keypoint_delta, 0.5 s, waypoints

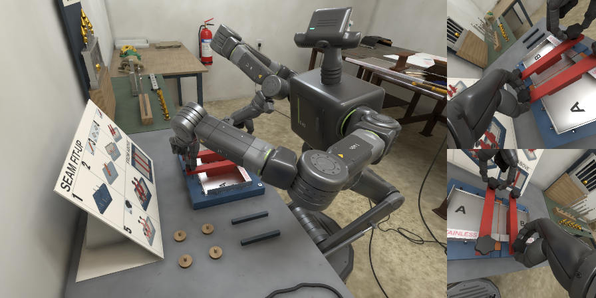R 62 456 757, -1 100 0, -99 -1 15, 29, tips 13 25 124, 24 68 125, 6 70 125, -10 43 56, -22 42 51. L -94 457 622, -1 100 0, 32 0 -95, 29, tips 17 -25 124, 24 -69 125, 6 -69 125, -10 -43 56, -22 -42 51. Base. Camera 1353, 1 55 84, 100 -2 0

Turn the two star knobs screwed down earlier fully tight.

R500500500485500503515500499t513524492i498489497m500488495r500500500l501499501 L501500500495500515506500487t491479493i499512497m501508497r499500500l500500500
